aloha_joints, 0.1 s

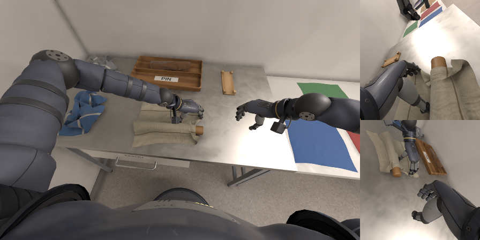R joints 106 71 -127 125 72 -33 15, 442 -229 983, 0 0 -100, 71 70 0, 44, tips 15 17 124, 21 76 126, 4 76 125, -12 77 121, -27 79 109. L joints 87 23 -124 92 75 -13 12, 507 -13 876, 3 -9 -100, -37 93 -9, 96, tips 17 19 120, 21 -97 126, 4 -94 126, -13 -97 122, -28 -95 107. Torso joints 768. Base. Head 6 57. Camera 119 6 1466, 54 5 -84, 10 -100 0
[1.514, 0.407, -2.164, 1.614, 1.311, -0.226, 0.207, 1.00, 0.017, 0.019, 0.120, 0.021, -0.097, 0.126, 0.004, -0.094, 0.126, -0.013, -0.097, 0.122, -0.028, -0.095, 0.107, 1.856, 1.245, -2.222, 2.176, 1.256, -0.570, 0.260, 0.46, 0.015, 0.017, 0.124, 0.021, 0.076, 0.126, 0.004, 0.076, 0.125, -0.012, 0.077, 0.121, -0.027, 0.079, 0.109, 0.768, 0.000, 0.000, 0.000, 0.098, 1.000]

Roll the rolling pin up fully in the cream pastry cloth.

[1.511, 0.397, -2.161, 1.605, 1.311, -0.228, 0.209, 1.00, 0.016, 0.025, 0.118, 0.021, -0.100, 0.125, 0.004, -0.099, 0.126, -0.013, -0.099, 0.122, -0.028, -0.099, 0.105, 1.857, 1.247, -2.223, 2.177, 1.258, -0.570, 0.257, 0.46, 0.015, 0.017, 0.124, 0.021, 0.076, 0.126, 0.004, 0.076, 0.125, -0.012, 0.077, 0.121, -0.027, 0.079, 0.109, 0.768, 0.000, 0.000, 0.000, 0.098, 0.998]
